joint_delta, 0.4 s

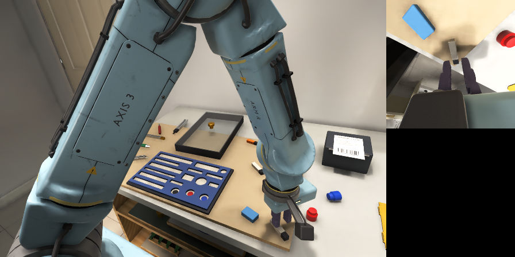R joints 41 32 2 127 -11 25 -90, 372 -253 57, -1 0 -100, 76 -65 0, 20. Torso joints 502. Base. Camera 16 -303 499, 72 50 -48, 51 -85 -12

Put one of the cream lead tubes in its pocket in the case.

R491533496501507461520500
